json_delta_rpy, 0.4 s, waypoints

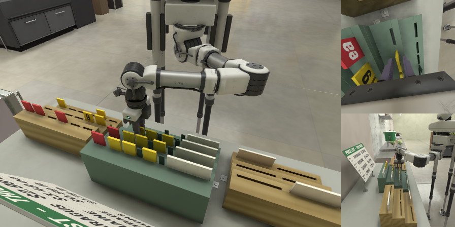R 590 -170 106, 0 0 -100, -95 31 0, 25. Base. Camera 1110 -39 623, -77 -3 -64, -5 100 1

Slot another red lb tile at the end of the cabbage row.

{"arm": {"position": {"x": -0.1, "y": -1.1, "z": 13.3}, "rotation": {"roll": 0.0, "pitch": 0.1, "yaw": 0.0}}, "base": {"forward": -0.1, "left": 0.2, "turn_left": 0.0}}
